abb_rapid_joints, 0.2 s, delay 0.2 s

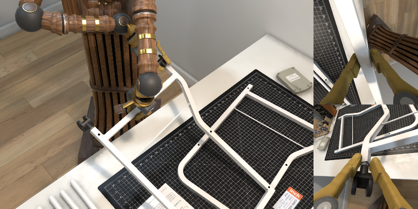R joints 86 -3 77 105 32 46 112, 356 245 997, 31 74 -59, 50 -66 -56, 17. L joints 111 -12 -16 57 36 -74 129, 557 156 962, -26 -25 -93, -56 -75 35, 18. Torso joints 453. Camera 1299 251 1878, -65 -2 -76, -5 100 1
T_ROB_R: MoveAbsJ [85.6,-2.7,76.5,105.4,31.5,45.7,111.8], vmax, fine, tool0;
T_ROB_R: g_MoveTo 17.2;
T_ROB_L: MoveAbsJ [110.8,-11.8,-16.3,56.8,35.9,-73.7,128.8], vmax, fine, tool0;
T_ROB_L: g_MoveTo 17.9;
Set_torso [452.9];

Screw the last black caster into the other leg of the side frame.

T_ROB_R: MoveAbsJ [85.4,-2.7,76.5,105.6,31.2,45.8,111.9], vmax, fine, tool0;
T_ROB_R: g_MoveTo 17.1;
T_ROB_L: MoveAbsJ [111.0,-11.8,-16.3,57.0,36.0,-73.9,128.9], vmax, fine, tool0;
T_ROB_L: g_MoveTo 0.2;
